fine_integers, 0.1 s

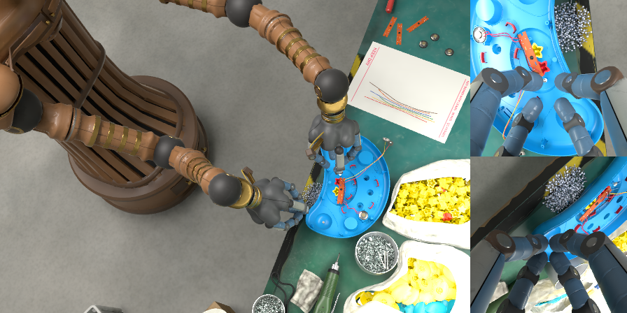R 865 -176 832, 55 24 -80, 81 10 58, 10, tips 0 -15 179, 15 0 179, 0 15 179, -15 0 179. L 914 -10 840, 18 -32 -93, -84 -54 2, 28, tips 0 24 179, 23 0 179, 0 -24 179, -24 0 179. Camera 1021 -472 2180, -26 26 -93, 91 39 -15
86531,-17605,83168,17537,21055,8073,1005,0,-1450,17853,1465,26,17879,-17,1514,17918,-1481,-25,17871,91407,-1015,84046,25505,-13908,4681,2818,0,2375,17897,2329,37,17852,-1,-2403,17867,-2368,-11,17870

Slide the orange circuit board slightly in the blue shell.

86336,-17876,83030,17068,21142,8234,965,0,-1464,17858,1445,28,17825,-17,1510,17875,-1515,-24,17888,92093,-1983,83968,25698,-12044,3918,2836,0,2311,17903,2314,38,17851,-1,-2343,17870,-2346,-11,17887
